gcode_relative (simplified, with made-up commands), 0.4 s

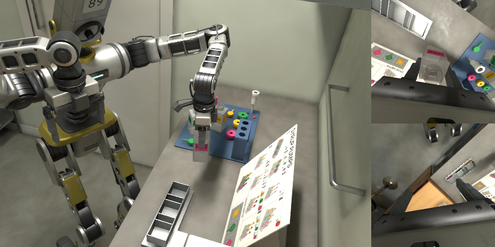R 364 -175 404, 0 0 -100, 0 100 0, 110. L 425 207 212, 5 0 -100, -70 71 -4, 54. Base. Camera 1006 -431 920, -58 55 -60, 67 74 5

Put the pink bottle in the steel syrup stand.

T2 G91 G1 X38.3 Y-106.3 Z-23.8 A0.1 B-1.8 C-6.5 S49.5
